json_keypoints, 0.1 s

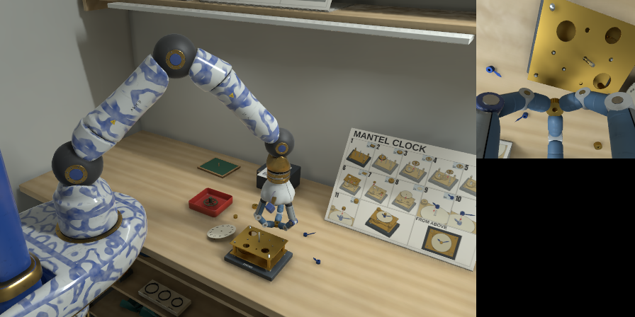R 391 -354 85, 0 -1 -100, 23 97 -1, 13, tips 0 -15 131, 13 6 132, -12 7 131. Base. Camera -446 -791 766, 74 50 -45, 56 -83 0
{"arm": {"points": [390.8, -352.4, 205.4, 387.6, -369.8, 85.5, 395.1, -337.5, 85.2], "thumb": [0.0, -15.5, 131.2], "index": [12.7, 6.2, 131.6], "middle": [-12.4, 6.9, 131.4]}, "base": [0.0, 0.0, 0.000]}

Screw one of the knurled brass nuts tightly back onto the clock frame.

{"arm": {"points": [343.2, -368.9, 212.2, 341.1, -379.7, 92.2, 344.6, -360.0, 92.1], "thumb": [0.0, -6.5, 125.2], "index": [-1.2, 0.1, 121.6], "middle": [-0.4, -1.1, 122.3]}}
